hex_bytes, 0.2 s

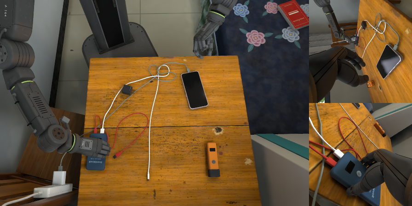R -218 884 135, 2 100 -6, 100 -2 -3, 63, tips 14 0 105, 17 76 106, 2 75 105, -11 75 102, -23 70 92. L 189 759 464, 24 67 -70, 95 0 32, 21, tips 12 -23 104, 20 -56 106, 5 -56 105, -8 -33 55, -18 -33 50. Base. Camera 1551, 0 94 34, 100 0 0

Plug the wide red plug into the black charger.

8008008008008008006787FD76784280286F82880384D8127FD82780E7FF82D801800800800800800800BE2800800800800800800800800800800800800800800800800800800
